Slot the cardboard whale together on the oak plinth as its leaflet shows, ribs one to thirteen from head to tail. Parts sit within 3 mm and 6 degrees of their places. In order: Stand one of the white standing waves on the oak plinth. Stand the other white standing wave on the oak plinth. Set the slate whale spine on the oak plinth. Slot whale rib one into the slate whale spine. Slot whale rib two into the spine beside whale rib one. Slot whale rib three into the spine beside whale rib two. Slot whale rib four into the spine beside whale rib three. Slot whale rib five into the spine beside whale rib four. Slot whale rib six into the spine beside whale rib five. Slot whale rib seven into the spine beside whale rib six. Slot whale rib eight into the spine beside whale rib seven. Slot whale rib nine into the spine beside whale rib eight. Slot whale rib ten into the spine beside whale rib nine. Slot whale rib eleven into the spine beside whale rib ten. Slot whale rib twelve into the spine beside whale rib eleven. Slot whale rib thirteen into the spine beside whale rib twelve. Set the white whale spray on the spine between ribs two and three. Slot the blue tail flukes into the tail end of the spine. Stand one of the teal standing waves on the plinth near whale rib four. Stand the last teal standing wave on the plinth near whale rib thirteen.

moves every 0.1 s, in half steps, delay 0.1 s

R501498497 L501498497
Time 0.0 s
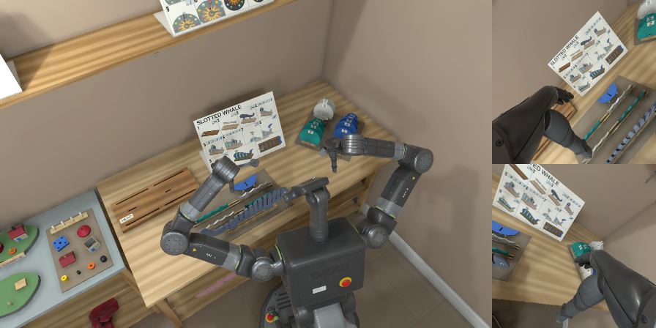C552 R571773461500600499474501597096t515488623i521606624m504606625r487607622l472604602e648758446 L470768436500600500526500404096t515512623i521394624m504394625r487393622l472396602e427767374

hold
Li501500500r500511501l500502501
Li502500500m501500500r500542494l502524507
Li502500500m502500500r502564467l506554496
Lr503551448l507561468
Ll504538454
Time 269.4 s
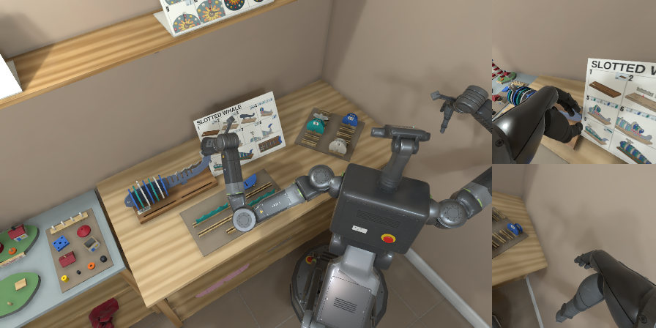C552 R680742482500600500537500593096t515488623i521606624m504606625r487607622l472604602e730737429 L456787496512592538594502465019t515470624i524436625m506436625r490460566l479461560e484791408

L626490576499554498500
L628490577499556498500
L628490577499554498500e481486563
L626490576502554499500e484486570
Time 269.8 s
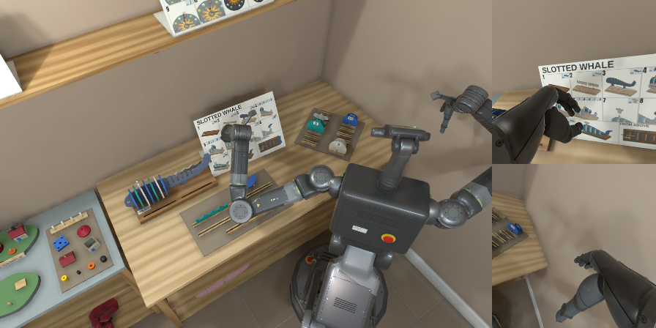C552 R680742482500600500537500593096t515488623i521606624m504606625r487607622l472604602e730737429 L481786511525592530575501433019t515470624i524436625m506436625r490460566l479461560e481788418

L626488576502554499500e485476579
L626488576499554498500e486470580
L625490574499552498500e491464587
L626490576501552497500e496458589
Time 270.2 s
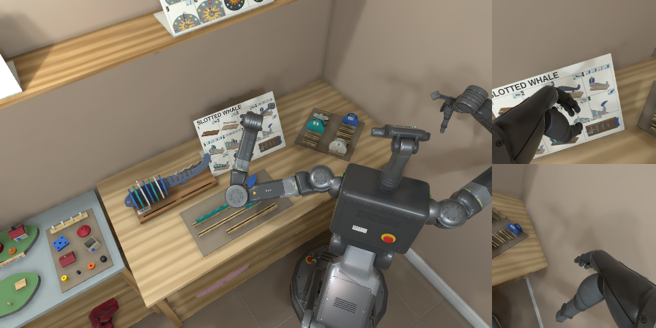C552 R680742482500600500537500593096t515488623i521606624m504606625r487607622l472604602e730737429 L503785523534592520550501413019t515470624i524436625m506436625r490460566l479461560e479785430

L627492575502552499500e500450594
L626490576502552499500e511448601
L628498577500554500500
L628494577501554497500
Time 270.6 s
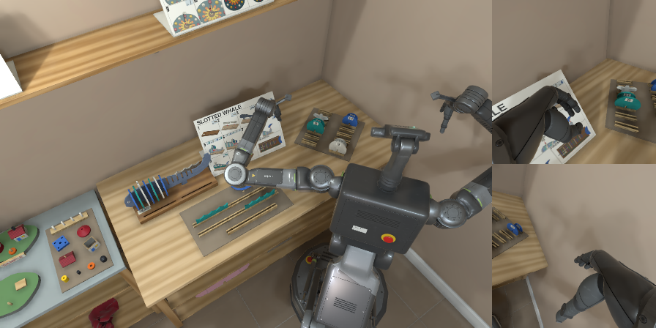C552 R680742482500600500537500593096t515488623i521606624m504606625r487607622l472604602e730737429 L531783540540592505511500401019t515470624i524436625m506436625r490460566l479461560e480772454

L627510575500552500500
L627518573502550499500
L622536573502550499500
L611556567501546497500
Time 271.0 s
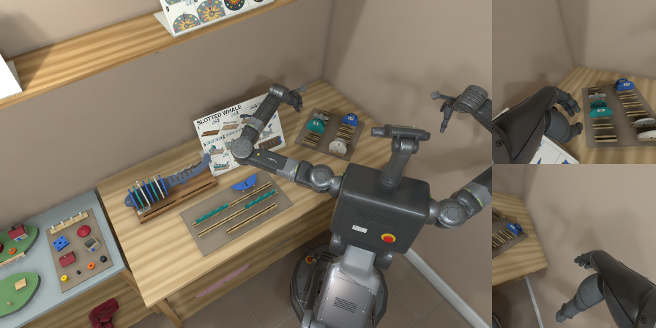C552 R680742482500600500537500593096t515488623i521606624m504606625r487607622l472604602e730737429 L556786554539592490475500403019t515470624i524436625m506436625r490460566l479461560e489762476

L583582549500534500500e551488572
L553598531502520499500
L522594513502508499500
L505578502
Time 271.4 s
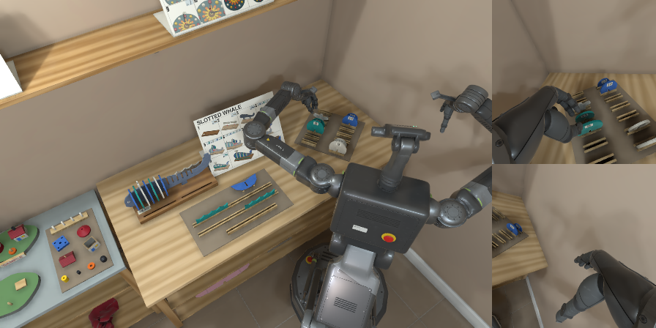C552 R680742482500600500537500593096t515488623i521606624m504606625r487607622l472604602e730737429 L571802563536591481455499411019t515470624i524436625m506436625r490460566l479461560e497762487

L497552499
L499534498
hold
L501504497
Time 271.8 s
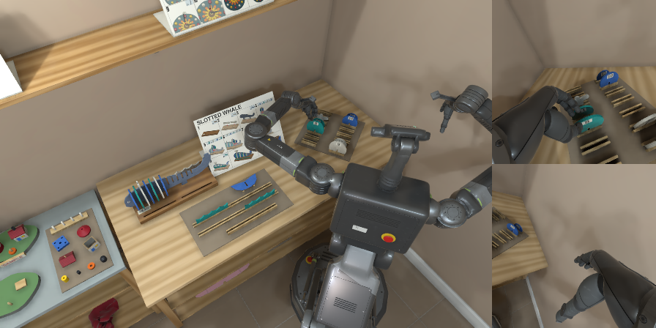C552 R680742482500600500537500593096t515488623i521606624m504606625r487607622l472604602e730737429 L571812563536591482455500411019t515470624i524436625m506436625r490460566l479461560e497764487

hold
hold
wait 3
L500498496
hold
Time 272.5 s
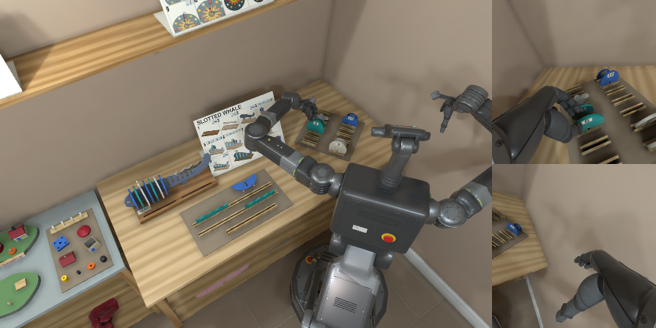C552 R680742482500600500537500593096t515488623i521606624m504606625r487607622l472604602e730737429 L571813563536591482455500411019t515470624i524436625m506436625r490460566l479461560e497764486

hold
hold
L500514496500502500500t500498500i499503500m500503500
L499530496t500496500i499505500m500505500
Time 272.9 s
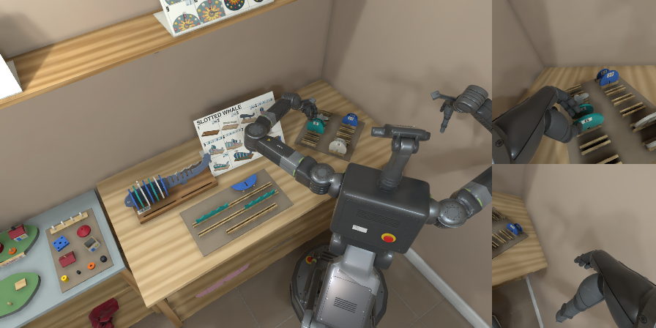C552 R680742482500600500537500593096t515488623i521606624m504606625r487607622l472604602e730737429 L571814562536591482455500411018t515470624i524437625m506437625r490460566l479461560e497765486

L499532496i500505500m500505500
L501520497t500497500i500505500m500505500
L501508497t500497500i500505500m500505500
Lt500497500i500506500m500505500
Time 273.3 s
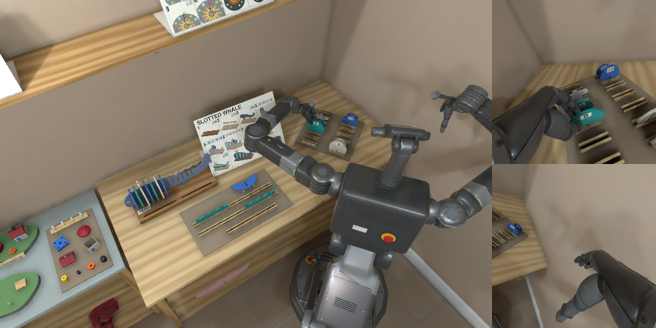C552 R680742482500600500537500593096t515488623i521606624m504606625r487607622l472604602e730737429 L571819562536591481454500411007t515465624i524443626m506443625r490460566l479461560e497766487

L501498497t500497500i500506500m500505500
Lt500500501m500503500
Lt501495498i499502498m500502498l500500499
Lt501488496i499503498m500503497r500500497l500500497
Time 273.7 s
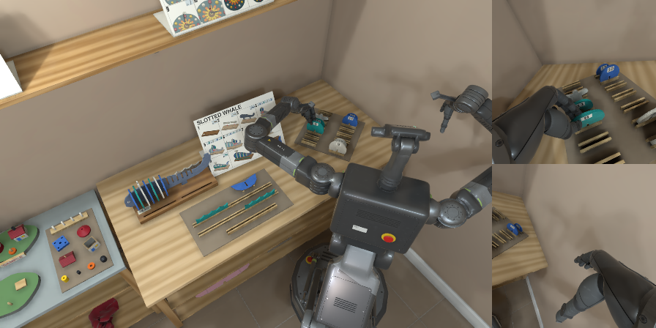C552 R680742482500600500537500593096t515488623i521606624m504606625r487607622l472604602e730737429 L571819562536591481454500411003t515466625i524447626m506447626r490460566l479461560e497766487

Lt502484494i499504497m499505497
L501496497t501487495i499506497r500500497l501500497
L501486497t501487496i498507498r500500497l501499497
L499472496i498507498m500507497
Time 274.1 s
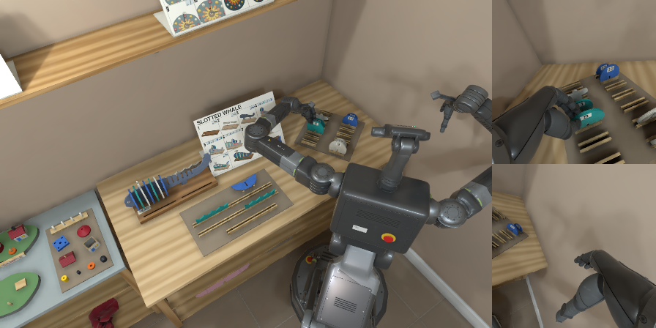C552 R680742482500600500537500593096t515488623i521606624m504606625r487607622l472604602e730737429 L571819562536591481454500411002t515463624i524446625m506446625r490460562l479461556e497766487

L491446493500496500500r500500497l500500498
L479424484500490500500r500499497l500500498
L446412465500478500500
L415416447500464500500m499506497r500499498l500499498
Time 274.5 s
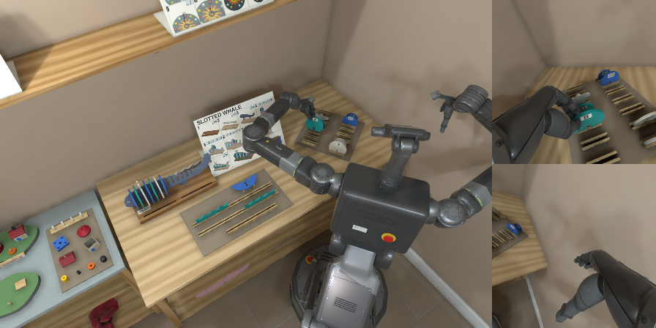C552 R680742482500600500537500593096t515488623i521606624m504606625r487607622l472604602e730737429 L566806560537591484461500408001t515463624i524447625m507446625r490459559l479460553e493764481

L391428433500454500500
L385440429500450500500r500499498
L382450427501450502500
Re500500500 L382454427501448502500l500499499e467544393
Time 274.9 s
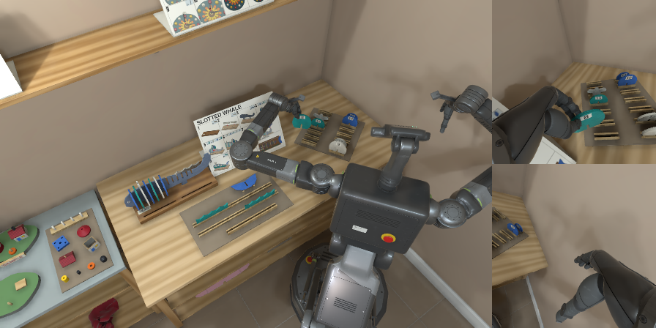C552 R680742482500600500537500593096t515488623i521606624m504606625r487607622l472604602e730737429 L544794547541591498493501400001t515463624i524447625m506446625r490458557l478459552e481769459

L380458426500448500500r499499499e478550397
L380462426500448500500e487548404
L380464426498448501500e492538411
L380464426498448501500e499534419
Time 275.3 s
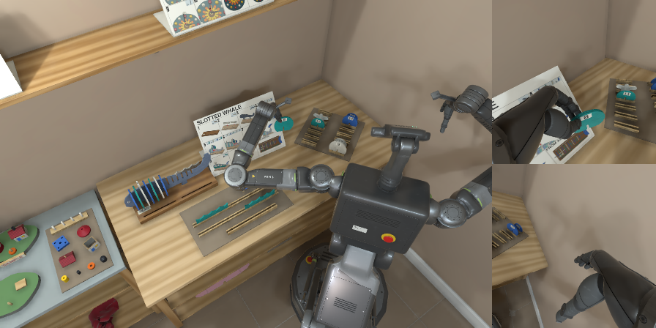C552 R680742482500600500537500593096t515488623i521606624m504606625r487607622l472604602e730737429 L520786533539591513528502404001t515463624i524447625m506446625r490458556l478458551e478778439

L380466426498448501500e503528430
L380462428501448502500e506524438
L380468426499448503500
L380462428499446503500
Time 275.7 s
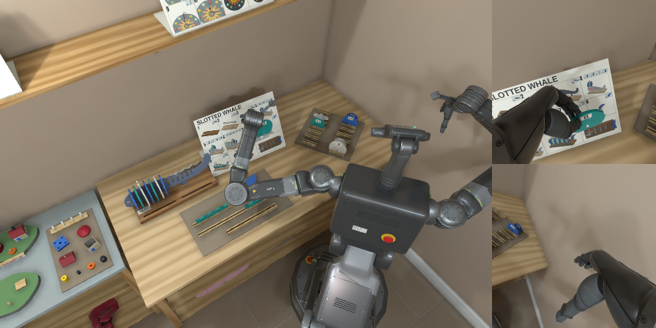C552 R680742482500600500537500593096t515488623i521606624m504606625r487607622l472604602e730737429 L496780519532591526560502420001t515463624i524447625m506446625r490458556l478458551e479784426

L382464427498446501500
L382464427498446501500e505500468
L380464428498448501500
L381464430499448503500
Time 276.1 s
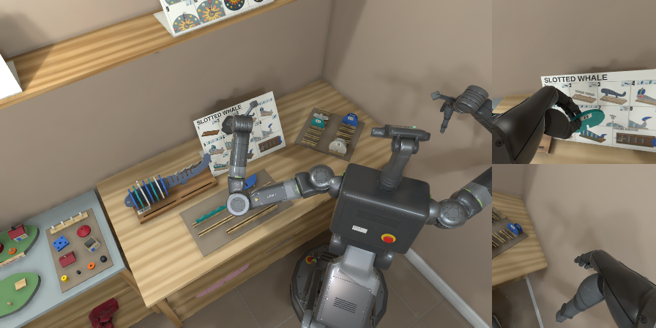C552 R680742482500600500537500593096t515488623i521606624m504606625r487607622l472604602e730737429 L472773505521591536585501447001t515463624i524447625m506446625r490458556l478458551e480784418

L381464430499446503500
L382464432499446503500
L382464432499446503500e498474490
L382466432498446501500e497474497
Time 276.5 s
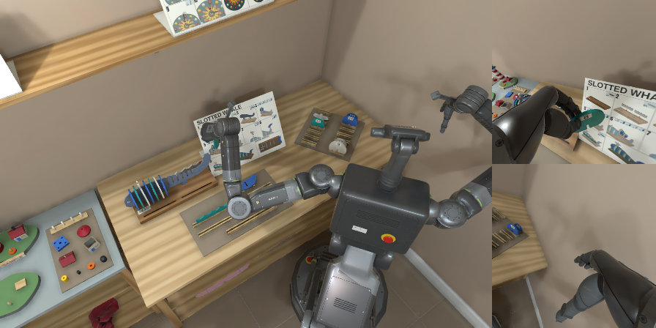C552 R680742482500600500537500593096t515488623i521606624m504606625r487607622l472604602e730737429 L447767492506591540598502481001t515463624i524447625m506446625r490458556l478458551e480780414

L382468432498446501500
L380472433499446503500
L381478434499446503500
L381488434499446503500
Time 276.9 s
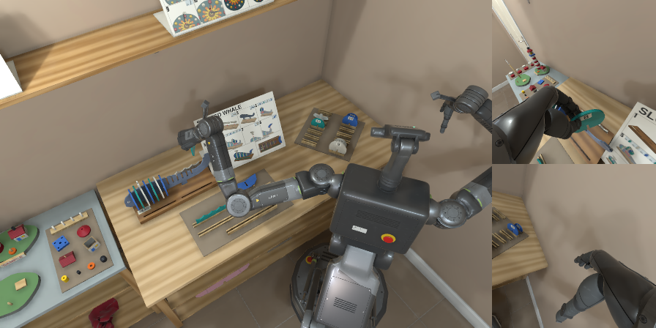C552 R680742482500600500537500593096t515488623i521606624m504606625r487607622l472604602e730737429 L423762478491591540598502518001t515463624i524447625m506446625r490458556l478458551e479773414

L381506436499446503500
L386530439497450503500
L414562454497460503500
L444588470499474503500
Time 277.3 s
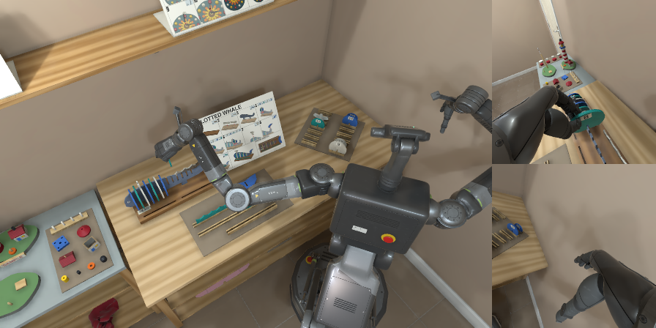C552 R680742482500600500537500593096t515488623i521606624m504606625r487607622l472604602e730737429 L402765466480592535589502546001t515463624i524447625m506446625r490458556l478458551e479769416

L474590489499486503500
L492574497
L503550501
L503532503
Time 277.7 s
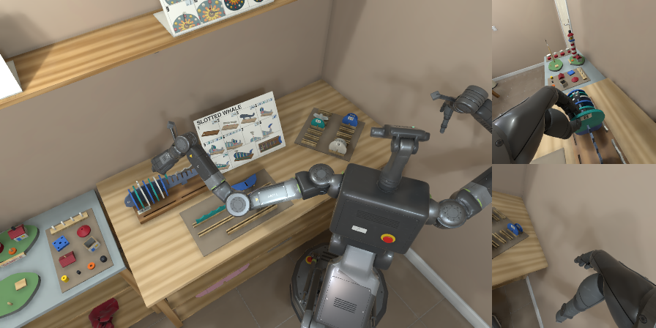C552 R680742482500600500537500593096t515488623i521606624m504606625r487607622l472604602e730737429 L397783463476592532584503554001t515463624i524447625m506446625r490458556l478458551e480778413

L503514503
hold
L503498501
hold
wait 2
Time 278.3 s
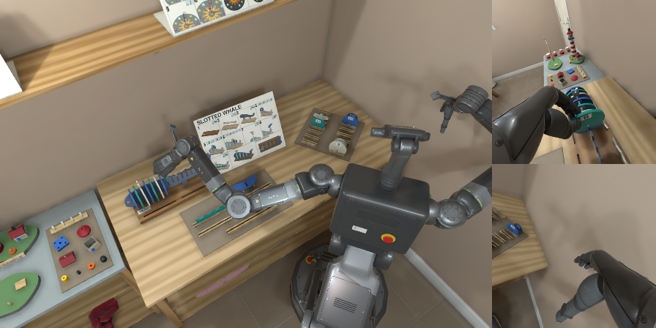C552 R680742482500600500537500593096t515488623i521606624m504606625r487607622l472604602e730737429 L397785463476592532584503554001t515463624i524447625m506446625r490458556l478458551e480779412

hold
L504496505
hold
hold
L503496501
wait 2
L503502501502500499500
L502506499504500500500
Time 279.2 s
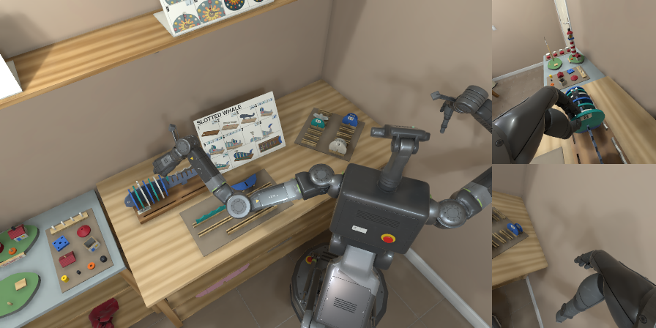C552 R680742482500600500537500593096t515488623i521606624m504606625r487607622l472604602e730737429 L397785464476592532584503554001t515463624i524447625m506446625r490458556l478458551e480779413

L502516499504498500500
L502524499
L503536501
L503542501
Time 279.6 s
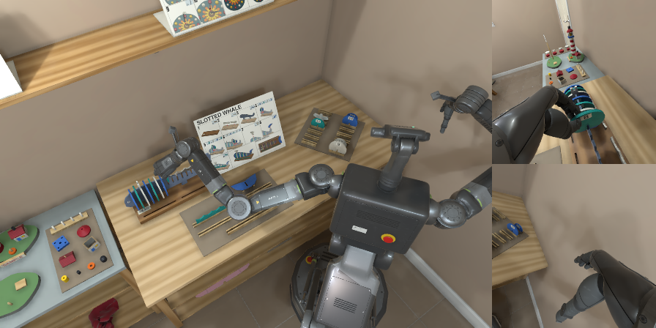C552 R680742482500600500537500593096t515488623i521606624m504606625r487607622l472604602e730737429 L397789464476591534584502554001t515463624i524447625m506446625r490458556l478458551e481782411

L503544501
L503544501
L504544499
L504544499
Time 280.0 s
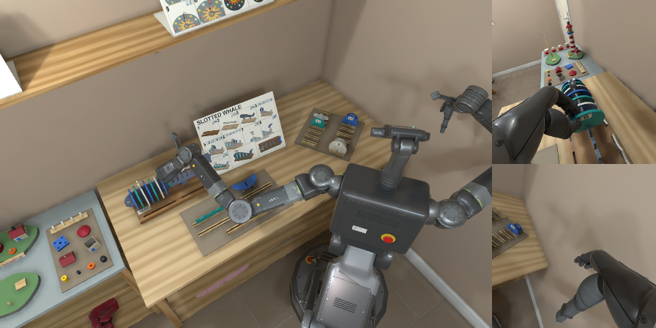C552 R680742482500600500537500593096t515488623i521606624m504606625r487607622l472604602e730737429 L397799464476591534584502554001t515463624i524447625m506446625r490458556l478458551e483786410

L503534501502502499500
L503522501
L503508501
hold
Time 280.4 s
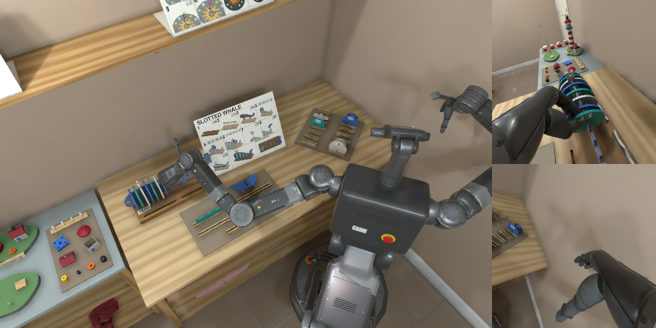C552 R680742482500600500537500593096t515488623i521606624m504606625r487607622l472604602e730737429 L397805464476591535584501554001t515463624i524447625m506446625r490458556l478458551e484789408

hold
L503494501t501490497i499505498m500504498
L503490501t500497499i500502499m500501499
L505482502t500501500i500499500m500499500
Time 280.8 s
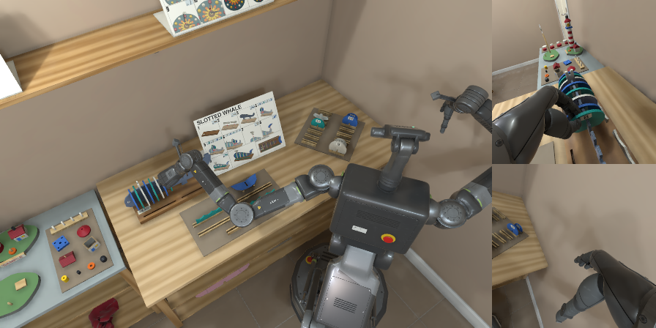C552 R680742482500600500537500593096t515488623i521606624m504606625r487607622l472604602e730737429 L397805464476591535584501554002t515463624i524447625m506446625r490458556l478458551e484789409

L508474503t500501500i500499500m500499500
L509466501t500502500i500498500m500498500
L512460498t500502500i500498500m500498500
L515456499500504500500t500505500i500493500m500493500r500501501l500501501
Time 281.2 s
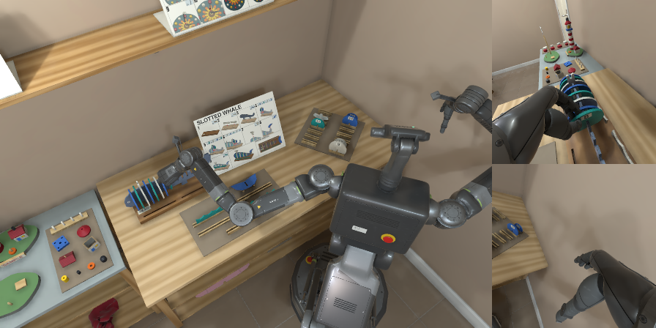C552 R680742482500600500537500593096t515488623i521606624m504606625r487607622l472604602e730737429 L398799464476591535584501554007t515466624i524444626m506444625r490458556l478458551e483787409

L524454506500508500500t500505500i500491499m500493500r501503503l500500503
L554452518500520500500i500493500m500494500r500502506l500501503
L591452529500534500500i500497500l501502506
L619460536500546500500r500500503
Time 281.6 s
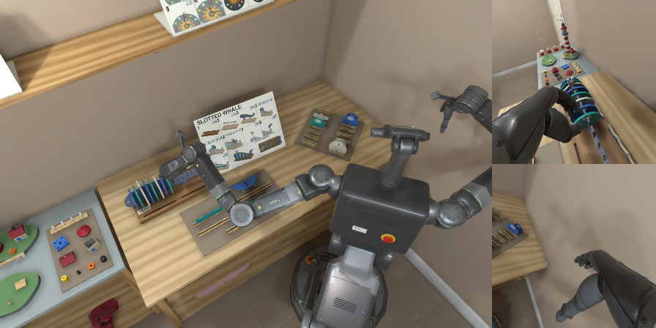C552 R680742482500600500537500593096t515488623i521606624m504606625r487607622l472604602e730737429 L408791467481591538590501543019t515470624i524435625m506436625r490460561l478460555e484786405

L632474542499552498500r500500502l500500503
L637486544499554498500r500500502l500500502
L638492546499554498500r500500502
L638498546499554498500r500500502
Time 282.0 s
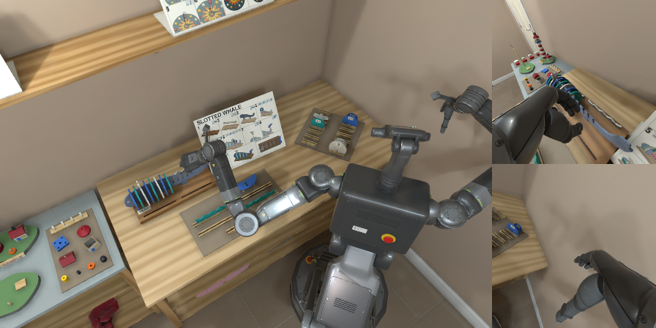C552 R680742482500600500537500593096t515488623i521606624m504606625r487607622l472604602e730737429 L434787475495591542600502509020t515470624i524436625m506436625r490460564l478461559e488790399

L638500546499554498500r500500502l501500501
L638502546499554498500e510528503
L638504548501554497500
L639504549501554497500
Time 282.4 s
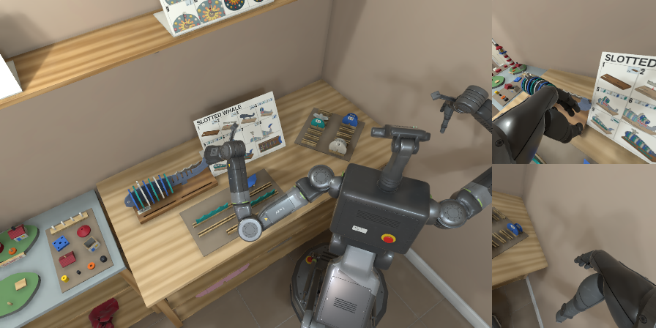C552 R680742482500600500537500593096t515488623i521606624m504606625r487607622l472604602e730737429 L458787482508591541598501478020t515471624i524436625m506436625r490460566l479461560e490794397

L639504549499556498500
L638504548499556498500e492510529
L638504548500554500500e488508535
L639504549500554500500e482502543
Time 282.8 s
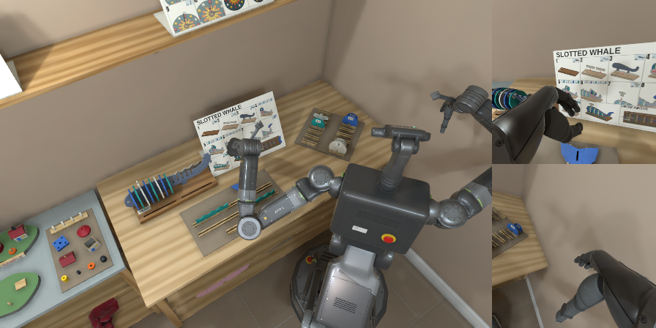C552 R680742482500600500537500593096t515488623i521606624m504606625r487607622l472604602e730737429 L485789491522591535583501445020t515471624i524436625m506436625r490460566l479461560e490797400

L639504549499554498500e477492552
L641504549499554498500e474486559
L641504549501554497500e474480572
L642502551501554497500e471472580
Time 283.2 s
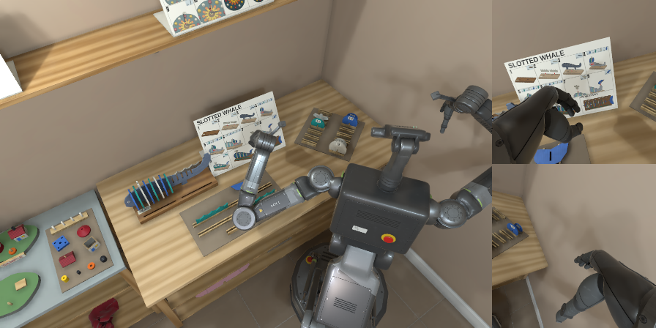C552 R680742482500600500537500593096t515488623i521606624m504606625r487607622l472604602e730737429 L515790501534591523555501416020t515471624i524436625m506436625r490460566l479461560e484794413

L642504551499554498500e471460592
L642504551500554500500e475450602
L641504549500554500500e480444610
L643506548502554499500e489438618
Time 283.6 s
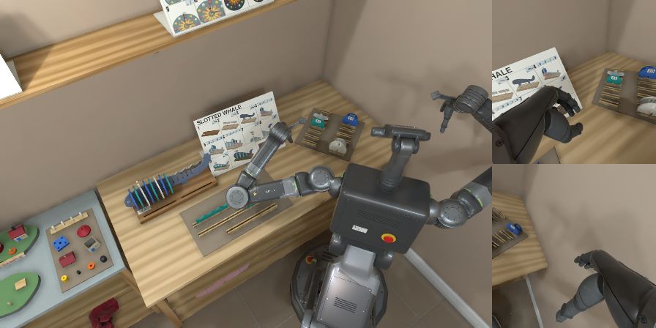C552 R680742482500600500537500593096t515488623i521606624m504606625r487607622l472604602e730737429 L539791509539591511526500403020t515471624i524436625m506436625r490460566l479461560e480788427

L643508548499554498500e502434628
L643508550501554497500
L642510551501554497500
L640520547502552499500
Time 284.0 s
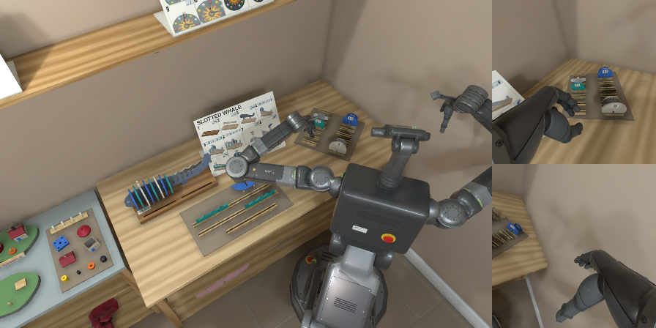C552 R680742482500600500537500593096t515488623i521606624m504606625r487607622l472604602e730737429 L567793518540591496489500401020t515471624i524436625m506436625r490460566l479461560e480775452

L636530546502550499500
L616550539502542499500
L588568528501532497500
L549574516501518497500
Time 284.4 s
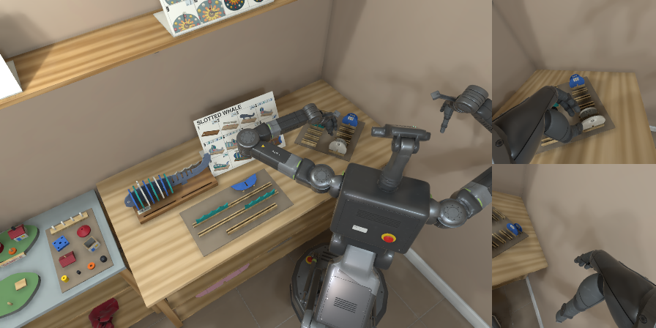C552 R680742482500600500537500593096t515488623i521606624m504606625r487607622l472604602e730737429 L591801526537591483459500409020t515471624i524436625m506436625r490460566l479461560e490762476

L519568505e514502520
L503550501502500499500
L499532498
L499516498
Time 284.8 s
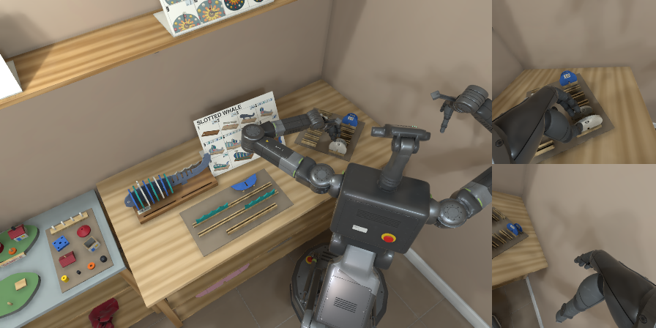C552 R680742482500600500537500593096t515488623i521606624m504606625r487607622l472604602e730737429 L595814527536591481454500411020t515471624i524436625m506436625r490460566l479461560e494762483

hold
hold
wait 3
L499500498
L499500496
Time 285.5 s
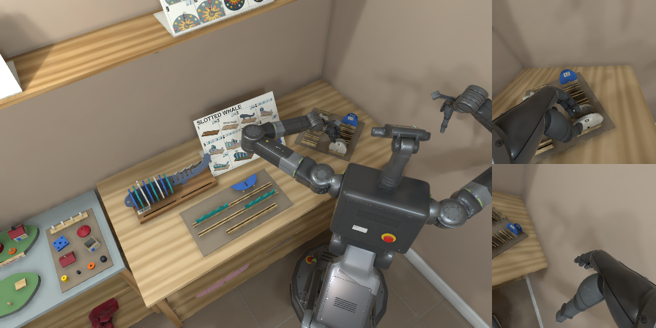C552 R680742482500600500537500593096t515488623i521606624m504606625r487607622l472604602e730737429 L595815527536591481454500411020t515471624i524436625m506436625r490460566l479461560e494763482

hold
hold
hold
L503516497t500498500i500503500m500503500
L503532497t500496500i500505500m500505500
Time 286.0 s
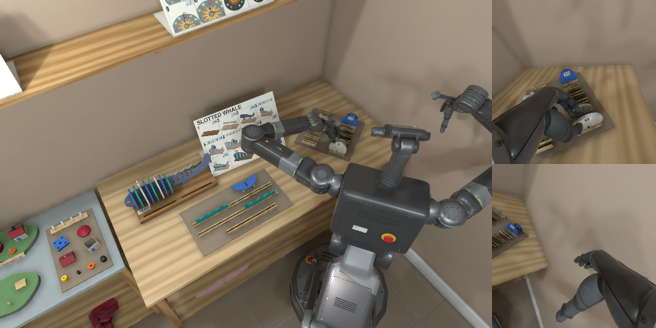C552 R680742482500600500537500593096t515488623i521606624m504606625r487607622l472604602e730737429 L595816527537591482454501411019t515470624i524436625m506437625r490460566l479461560e494763482

L503534497t500496500i500505500m500505500
L502520499t500496500i500506500m500505500
L501508497t500496500i500506500m500505500
L499502498t500496500i500506500m500505500
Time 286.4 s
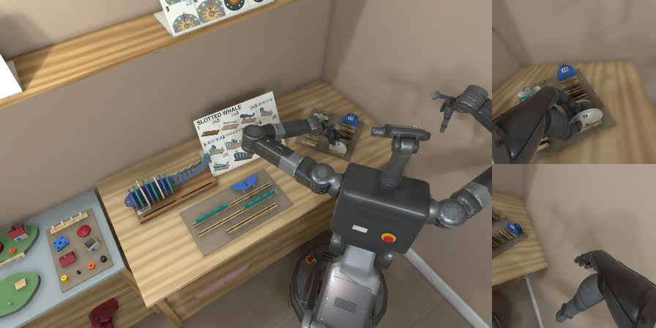C552 R680742482500600500537500593096t515488623i521606624m504606625r487607622l472604602e730737429 L595821527536591481454500411007t515465624i524443626m506443625r490460566l479461560e494764483

Lt500496500i500506500m500505500
Lt500499500i499502500m500501500
Lt501494498i499503498m500502498r500500499l500500499
Lt501488496i498505497m500504497r500500497l500500497
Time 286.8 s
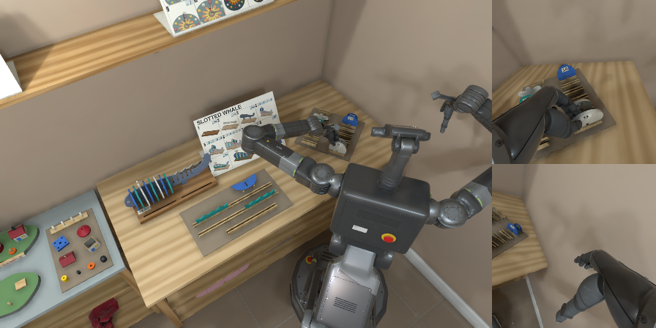C552 R680742482500600500537500593096t515488623i521606624m504606625r487607622l472604602e730737429 L595821527537591481454500411003t515464625i524446626m506446625r490460566l479461560e494764483

Lt502485495i498506497m499506497
L501496497t501487495r500500497
L501488497t501487495i498507497m499507497r500500497l501499498
L501474497i499508497l501499498
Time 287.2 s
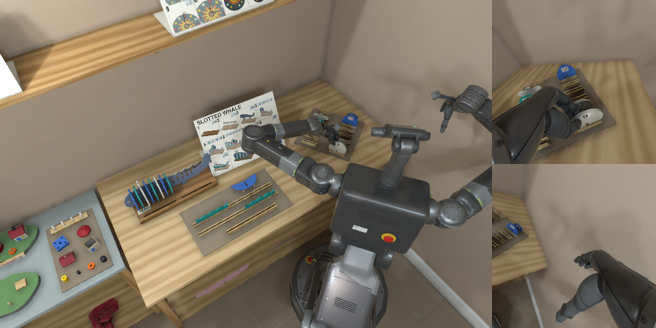C552 R680742482500600500537500593096t515488623i521606624m504606625r487607622l472604602e730737429 L595821527536591481454500411001t515463624i523446625m506446625r490460562l479460556e494764483

L499448498501498502500r500500497l501499498
L494420496r500499497l500500498
L482394492500492500500
L466378485500486500500i498506498m500506497r500499498l500500498
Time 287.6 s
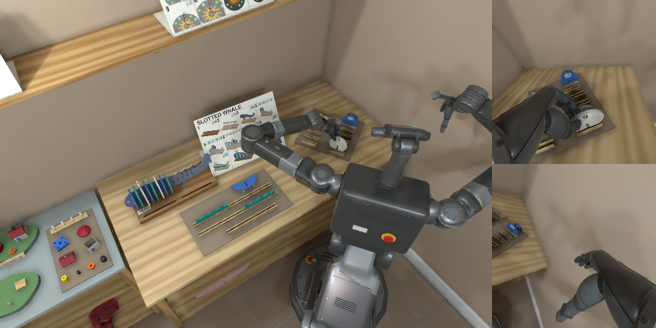C552 R680742482500600500537500593096t515488623i521606624m504606625r487607622l472604602e730737429 L594807526537591483456500410001t515463624i524447625m506446625r490460559l479460554e493762481

L442378477500478500500
L420388471500470500500
L398412464498462501500i498507497r500499499l500499498
L386432460498456501500
